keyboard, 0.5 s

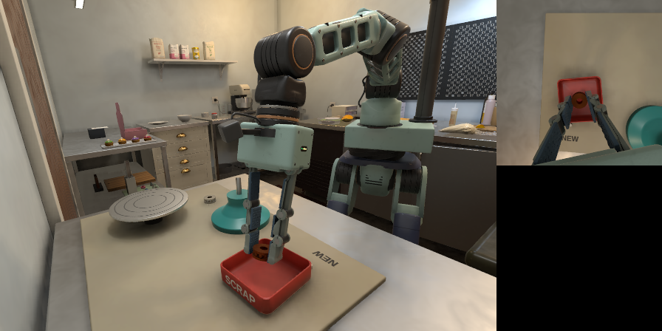R 13 228 343, -15 97 -18, -79 -1 62, 32. Camera 306, -1 28 96, 100 5 0

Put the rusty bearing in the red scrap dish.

> f14 s2 x12
